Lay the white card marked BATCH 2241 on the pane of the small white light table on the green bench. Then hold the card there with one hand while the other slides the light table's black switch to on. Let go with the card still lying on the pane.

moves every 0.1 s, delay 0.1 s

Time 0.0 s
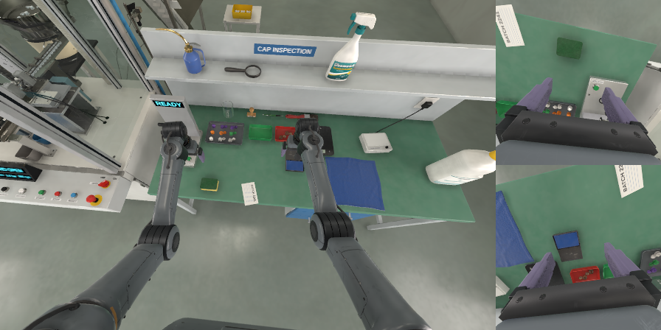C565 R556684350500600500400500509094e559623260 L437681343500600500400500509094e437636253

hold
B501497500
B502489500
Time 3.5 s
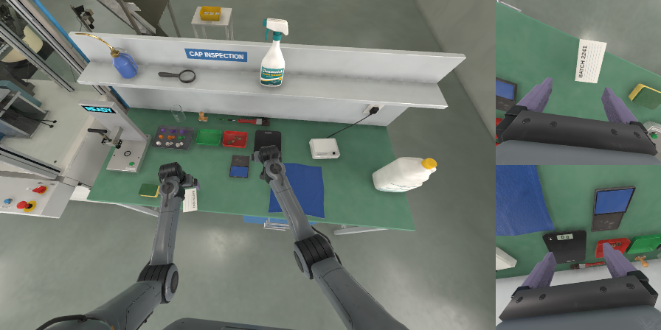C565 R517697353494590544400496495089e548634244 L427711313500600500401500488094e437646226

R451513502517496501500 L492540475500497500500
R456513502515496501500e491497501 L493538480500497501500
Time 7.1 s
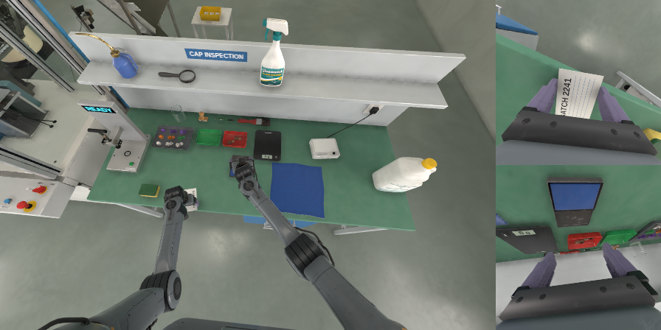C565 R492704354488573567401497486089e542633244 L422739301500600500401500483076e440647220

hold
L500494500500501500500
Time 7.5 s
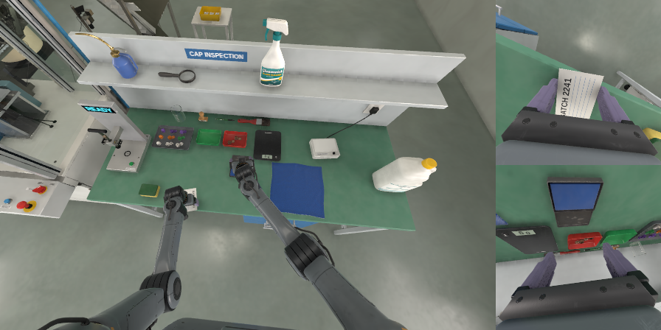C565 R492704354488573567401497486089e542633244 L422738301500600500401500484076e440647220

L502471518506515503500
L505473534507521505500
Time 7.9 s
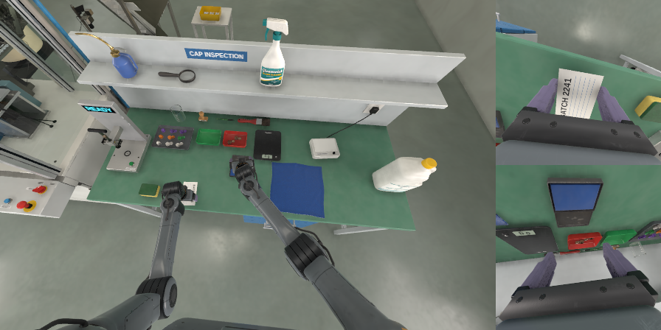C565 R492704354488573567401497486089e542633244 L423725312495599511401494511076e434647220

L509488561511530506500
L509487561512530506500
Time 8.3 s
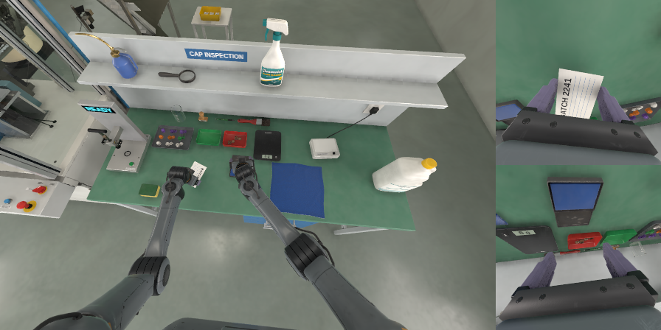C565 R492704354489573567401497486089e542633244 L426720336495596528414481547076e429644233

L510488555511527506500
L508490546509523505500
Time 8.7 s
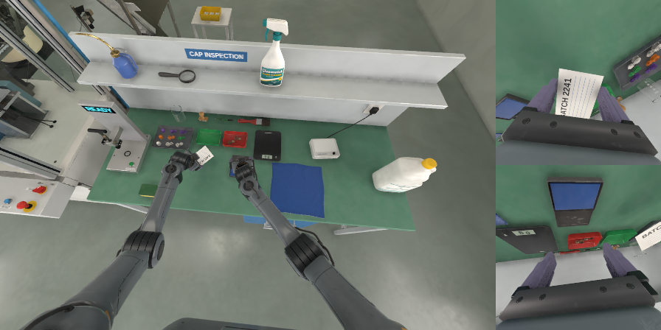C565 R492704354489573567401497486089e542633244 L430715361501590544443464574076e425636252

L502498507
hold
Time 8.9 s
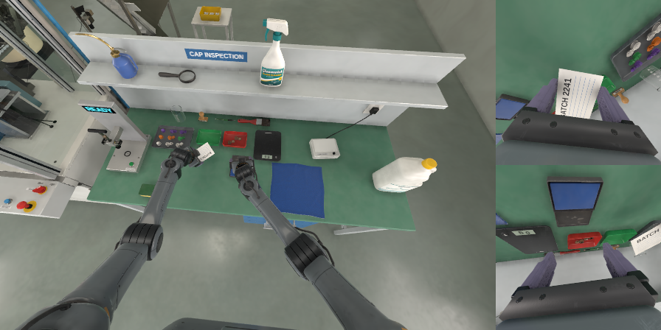C565 R492704354488573567401497486089e542633244 L431714364503589546447462576076e425635254

hold
hold
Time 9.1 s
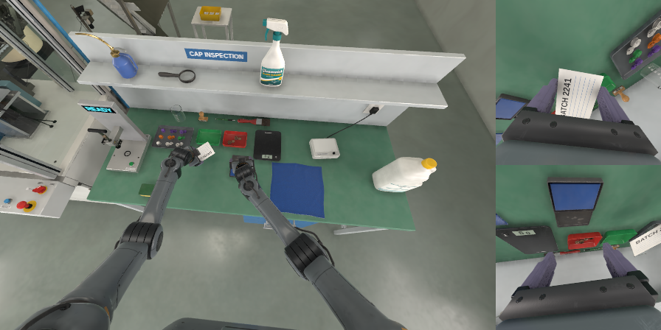C565 R492704354488573567401497486089e542633244 L431714364503589546447462576076e425635254

hold
Re506499504
Re510498506
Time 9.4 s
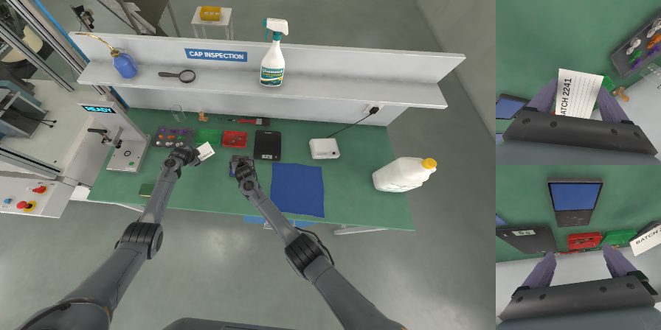C565 R492704354488573567401497486089e542633244 L431714364503589546447462576076e425635254

hold
hold
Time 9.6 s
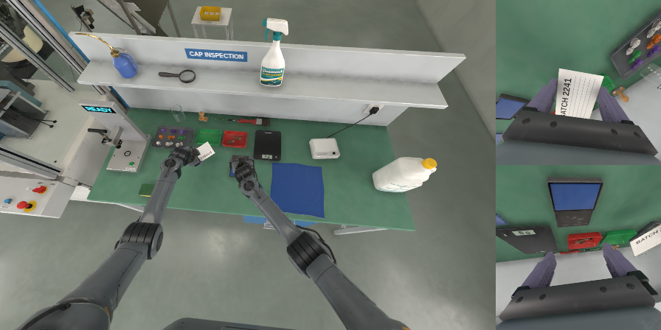C565 R492704354489573567401497486089e544633245 L431714364503589546447462576076e425635254

hold
B501499498
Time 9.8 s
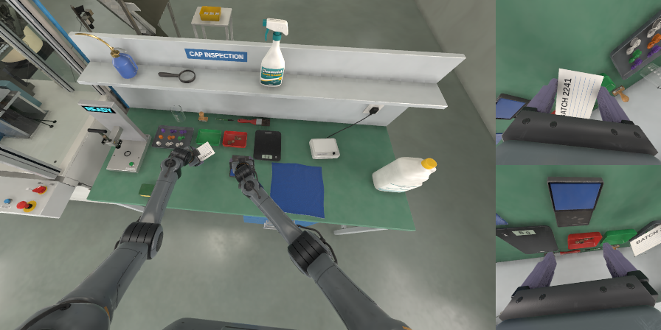C565 R492704354489573567401497486089e545633246 L431714364503589546447462576076e425635254

B504492492
B508481482
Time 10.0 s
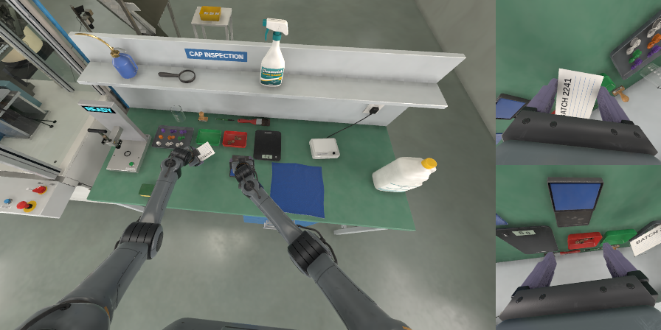C566 R492704354488573567401497486089e545633246 L431714364503589546447462576076e425635254

R504500501 B512470472
B515461463
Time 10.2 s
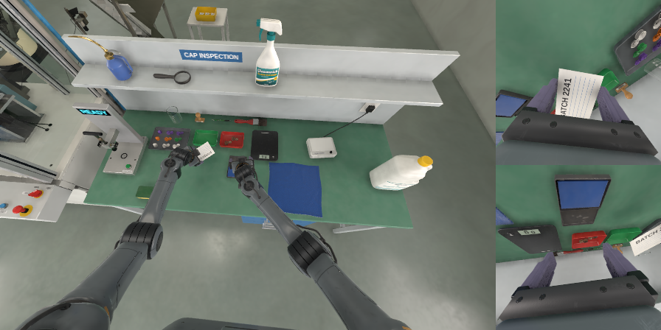C566 R491704354488573567401497486089e545633246 L430714364503589546447462576076e425635254

B518453455
B520447450
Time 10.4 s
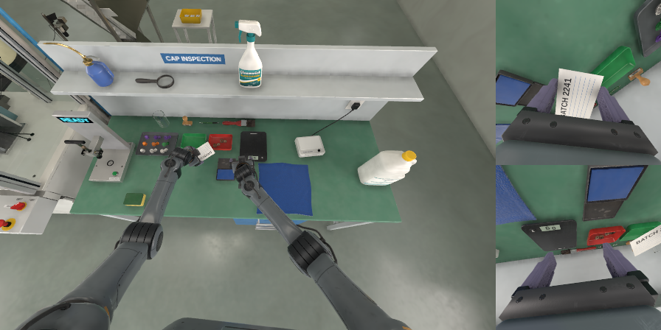C565 R492704354489573567401497486089e548633246 L431714364503589546447462576076e429635256

B521443446
B522440444
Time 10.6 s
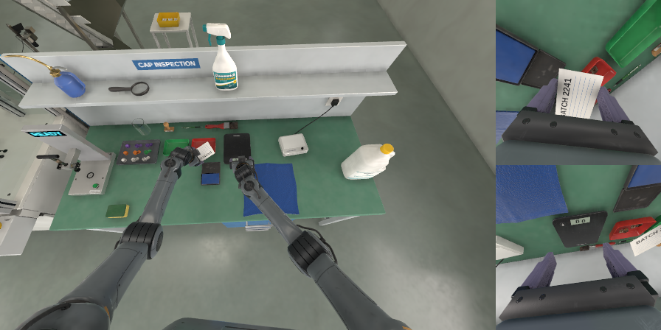C565 R492704354489573567401497486089e545633246 L431714364503588546447462576076e425635254

B522440443
B522441444
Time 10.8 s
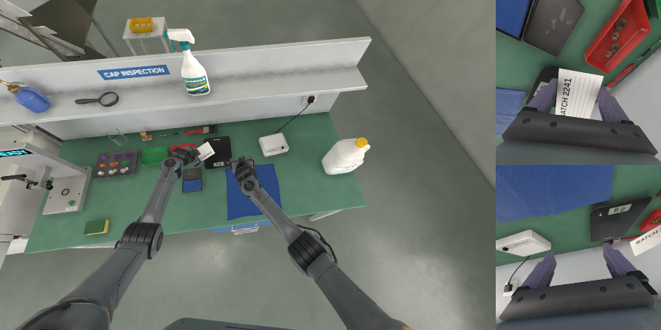C565 R492704354488573567401497486089e545633246 L431714364503589546447462576076e425635254

B521445447
B519450453
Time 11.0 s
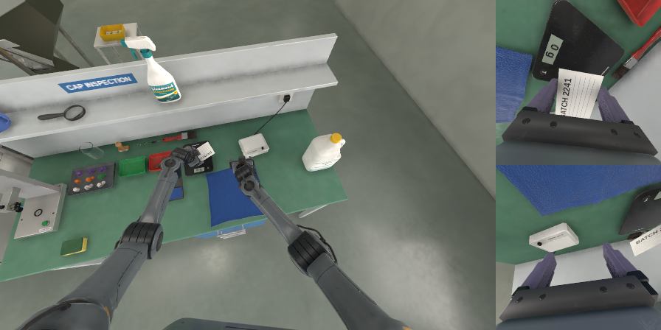C565 R492704354488573567401497486089e545633246 L431714364503589546447462576076e425635254

B516457460
B513466467
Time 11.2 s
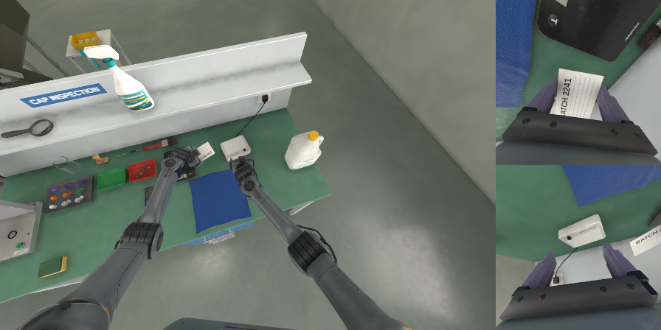C565 R492704354488573567401497486089e544633246 L431714364503589546447462576076e425635254

B510476476
B506486486
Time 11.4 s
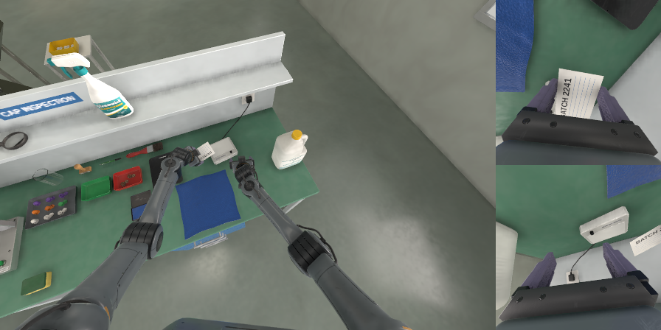C565 R493704354488573567401497486089e546633246 L431714364503589546447462576076e426635255

hold
hold
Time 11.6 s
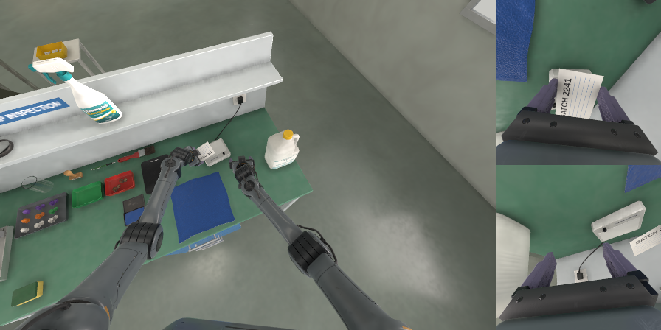C565 R492704354488573567401497486089e544633245 L431714364503589546447462576076e425635254

hold
hold
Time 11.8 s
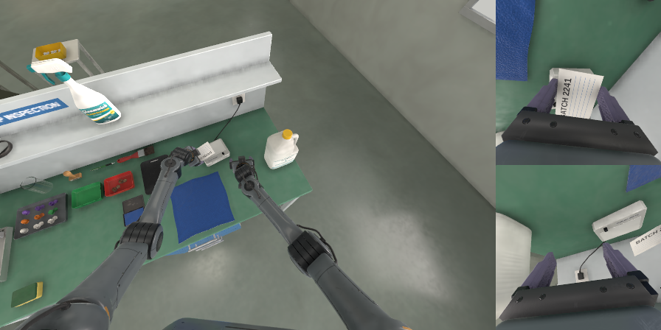C565 R492704354488573567401497486089e545633246 L431714364503589546447462576076e425635254

hold
hold
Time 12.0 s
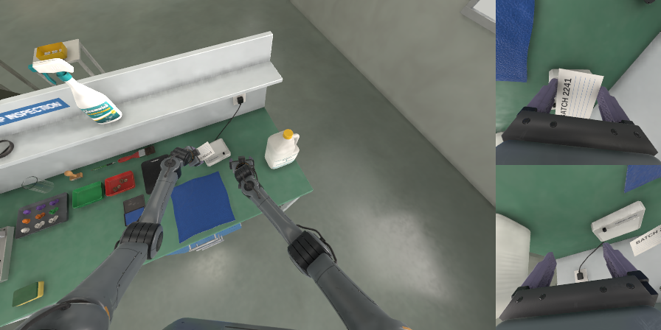C565 R492704354488573567401497486089e544633246 L431714364503589546447462576076e425635254

hold
hold
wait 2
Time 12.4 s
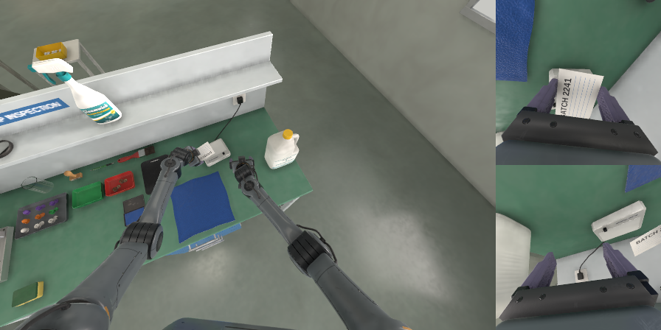C565 R492704354488573567401497486089e544633246 L431714364503589546447462576076e425635254

Re502506499 L500499500e499505498
Le499509497
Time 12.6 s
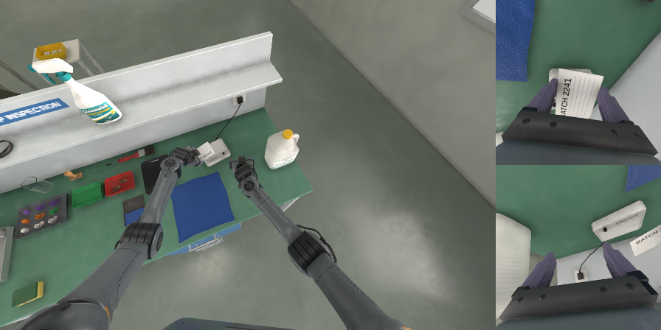C565 R492703354488573567401497486089e545633245 L431713364503588546447462576076e425635254

Re503510498 Le499509497
Re503509498 Le499509497
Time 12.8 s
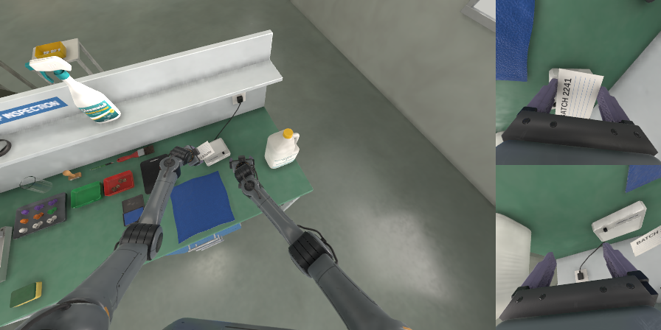C565 R492702354488573567401497486089e545633245 L431712364503589546447462576076e424635253

R500499500e504511498 Le499510497
Re504513498 Le499512497
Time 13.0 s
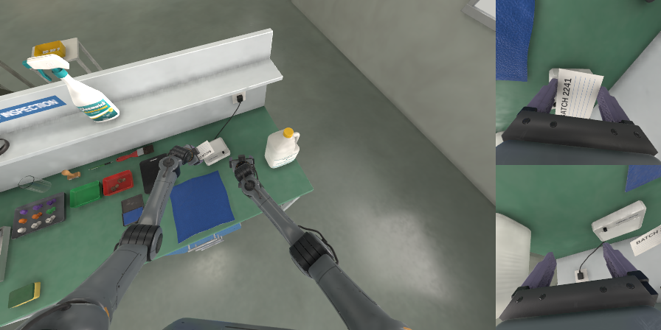C565 R492700354488573567401497486089e546633245 L431710364503589546447462576076e424635253

Re504514498 Le499513497
Re504515499 Le499515497
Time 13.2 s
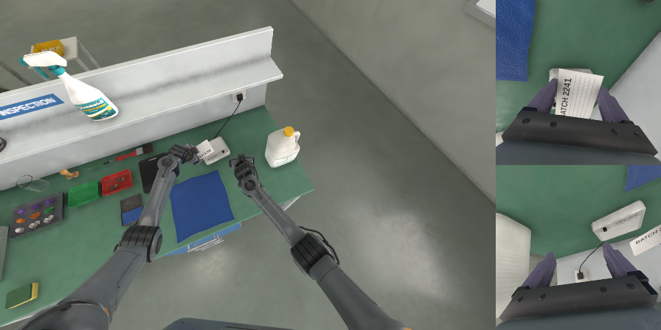C565 R492698354488573567401497486089e547633244 L431708364503589546447462576076e424635252

Re504516499 Le499516497
Re504517499 Le499517497
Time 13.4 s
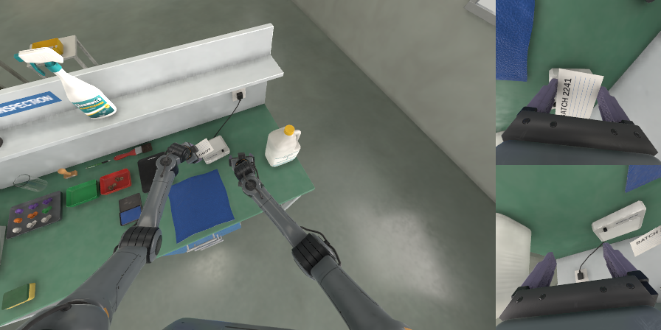C565 R492694354488573567401497486089e548635244 L431704364503588547447462576076e424636251

Re504517499 Le500517497
Re504518500 Le500518498
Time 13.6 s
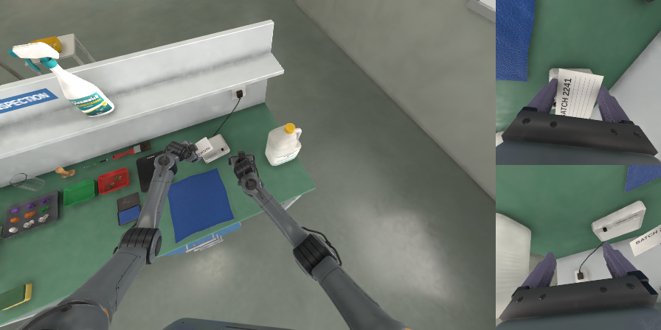C565 R492691354488573567401497486089e549634244 L431701364503589546447462576076e424636250

Re504519500 Le500519498
Re504520500 Le501520499
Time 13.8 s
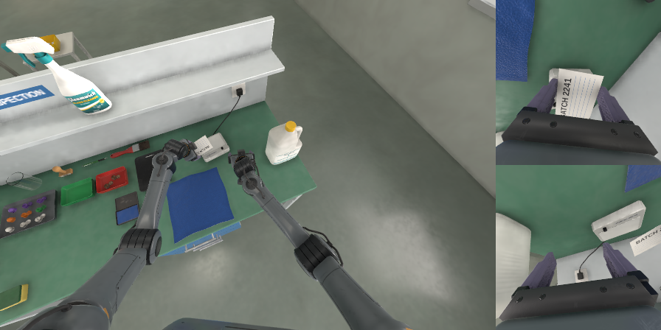C565 R492687354488573567401497486089e550634243 L431697364503589546447462576076e424636250

Re503520501 Le502521499
Re503520501 Le503521500
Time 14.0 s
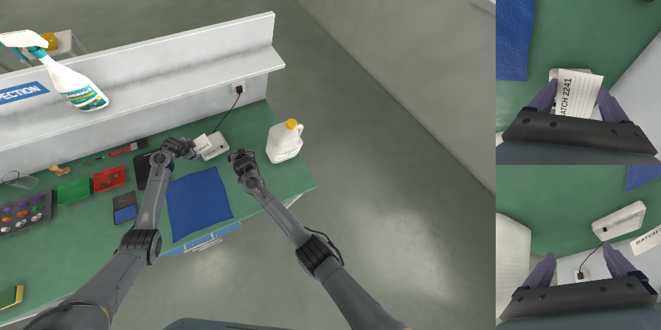C565 R492683354488573567401497486089e550634243 L431693364503588546447462576076e424636250

Re502520501 Le503520500
Re502519502 Le503520501
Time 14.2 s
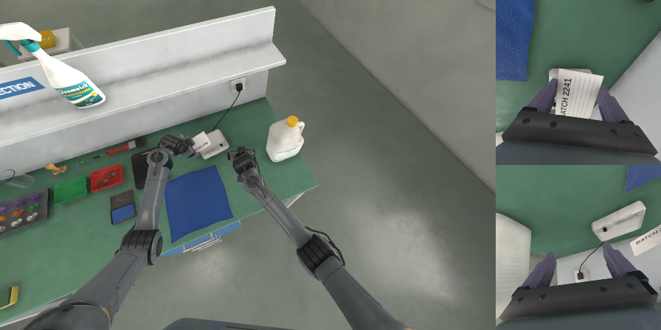C565 R492678354488573567401497486089e551634244 L431688364503589546447462576076e424636249

Re502519502 Le504520502
Re502519503 Le505520502
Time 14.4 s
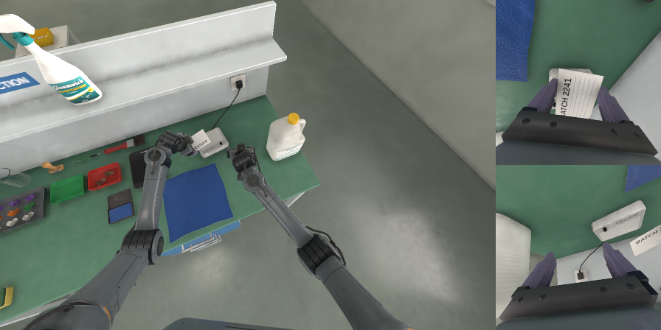C565 R492674354488573567401497486089e552634244 L431684364503589546447462576076e425636249

Re502519503 Le505520503
Re501519503 Le506520503
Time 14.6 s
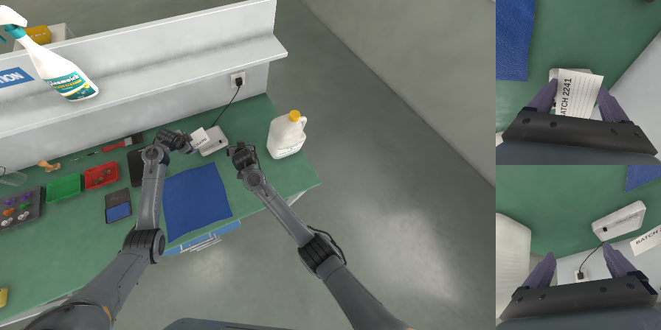C565 R492669354488573567401497486089e552634244 L431679364503588546447462576076e426636250

Re501518503 Le507519504
Re501517504 Le506518504
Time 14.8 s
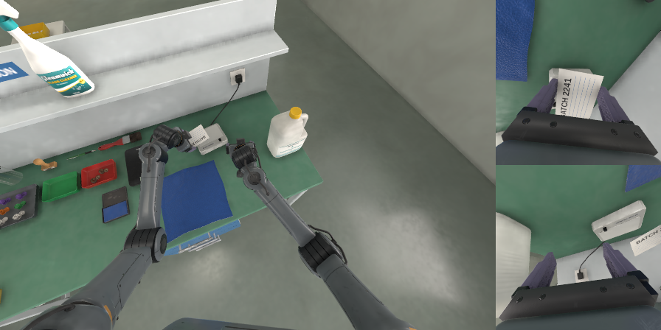C565 R492665354488573567401497486089e552633245 L431675364503588546447462576076e427636250

Re500517504 Le506518504
Re500517504 L500500500e508518505
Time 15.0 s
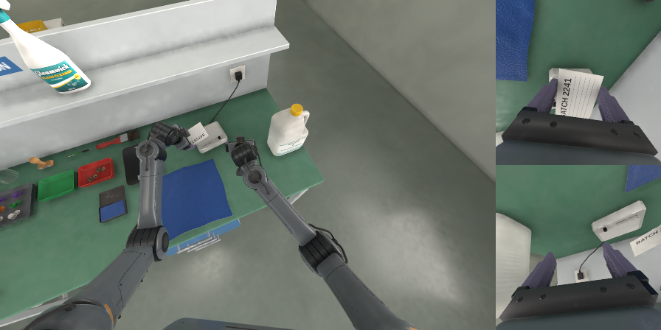C565 R492660354488573567401497486089e553633246 L431670364503588546447462576076e429636251

Re500517505 Le508518506
Re500517505 Le508518506
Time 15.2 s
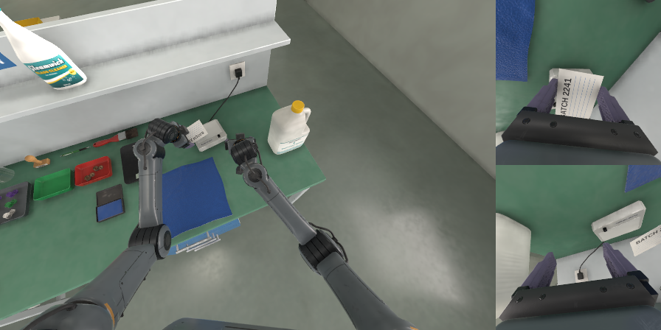C565 R492656354488573567401497486089e553632247 L431666364503588546447462576076e430635252

Re499517505 Le509517506
Re499516505 Le509517506
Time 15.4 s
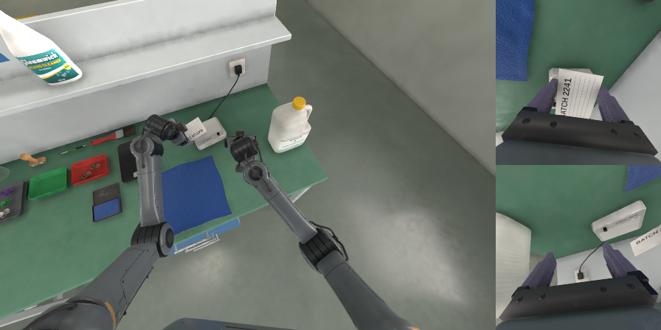C565 R492651354488573567401497486089e553632248 L431661364503588546447462576076e432635253

Re499516505 Le509516507
Re498516506 Le509516507
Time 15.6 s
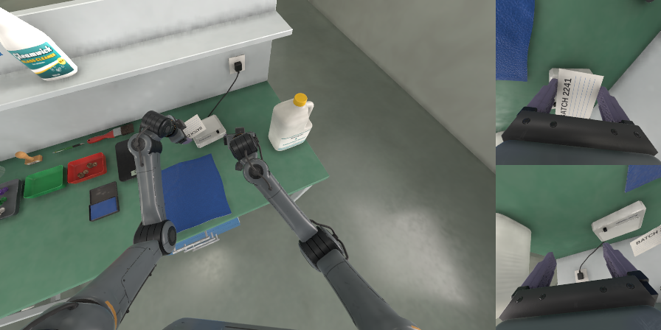C565 R492647354488573567401497486089e553631249 L431657364503588546447462576076e434634255

Re498516506 Le508516508
Re498516506 Le509515508
